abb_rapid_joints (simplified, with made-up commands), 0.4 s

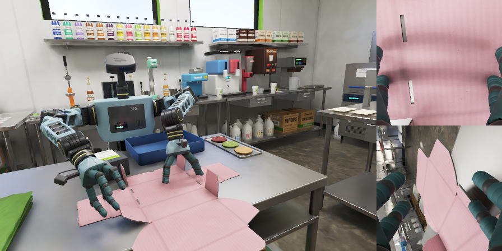R joints 99 25 -110 47 -64 24 -11, 798 -178 82, 79 35 -50, -45 -21 -87, 69, tips 19 -43 131, 19 42 131, -19 43 131, -19 -43 131. L joints 109 11 -118 59 -76 64 -47, 661 79 22, 37 -2 -93, -5 -100 1, 112, tips 19 66 131, 19 -67 131, -19 -68 131, -19 66 131. Torso joints 569. Base. Camera 1343 -209 390, -88 41 -24, 43 90 -5
T_ROB_R: MoveAbsJ [99.1,25.4,-110.2,47.3,-64.1,24.2,-10.8], v10, fine, tool0;
T_ROB_R: g_MoveTo 69.2;
T_ROB_R: Set_thumb [18.7,-43.0,130.8];
T_ROB_R: Set_index [18.6,42.4,131.4];
T_ROB_R: Set_middle [-18.6,42.8,131.1];
T_ROB_R: Set_ring [-18.6,-42.7,131.1];
T_ROB_L: MoveAbsJ [108.9,11.1,-117.7,58.9,-76.0,63.6,-47.3], v10, fine, tool0;
T_ROB_L: g_MoveTo 111.7;
T_ROB_L: Set_thumb [18.6,66.3,130.9];
T_ROB_L: Set_index [18.6,-66.5,131.0];
T_ROB_L: Set_middle [-18.6,-67.7,130.7];
T_ROB_L: Set_ring [-18.6,66.1,131.4];
Set_torso [569.0];
Set_base [0.0,0.0,0.0];

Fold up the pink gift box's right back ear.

T_ROB_R: MoveAbsJ [100.0,25.0,-108.8,45.9,-63.3,26.6,-11.7], v60, fine, tool0;
T_ROB_R: Set_thumb [18.7,-43.2,130.8];
T_ROB_R: Set_index [18.6,42.8,131.4];
T_ROB_R: Set_middle [-18.6,42.3,131.2];
T_ROB_L: MoveAbsJ [108.3,10.7,-118.0,58.6,-76.3,63.0,-47.2], v10, fine, tool0;
T_ROB_L: Set_thumb [18.6,66.5,130.8];
T_ROB_L: Set_index [18.6,-65.9,131.3];
T_ROB_L: Set_middle [-18.6,-60.1,133.5];
T_ROB_L: Set_ring [-18.6,63.2,132.7];
Set_base [-0.1,0.0,0.0];
